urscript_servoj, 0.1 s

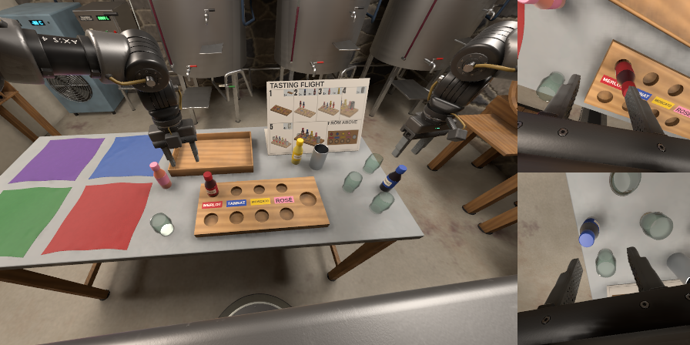R joints 126 56 -138 90 -74 20 114, 500 -522 197, 0 1 -100, -8 100 1, 60. L joints 113 17 -120 90 -68 27 -9, 552 170 190, -9 -2 -100, 17 -99 0, 60. Torso joints 776. Base. Camera 126 -9 617, 63 -7 -77, -12 -99 0
servoj([2.2061, 0.9764, -2.4030, 1.5683, -1.2864, 0.3476, 1.9891]) # right
rq_move(117) # right
servoj([1.9705, 0.3008, -2.0898, 1.5715, -1.1891, 0.4685, -0.1638]) # left
rq_move(115) # left
set_torso([0.776])
set_base([0.000, 0.000, 0.0000])

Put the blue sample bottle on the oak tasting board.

servoj([2.1975, 1.0049, -2.4274, 1.5349, -1.2794, 0.3309, 1.9218]) # right
servoj([1.9840, 0.2903, -2.1525, 1.5161, -1.1858, 0.5266, -0.3838]) # left
set_base([0.000, 0.000, -0.0001])
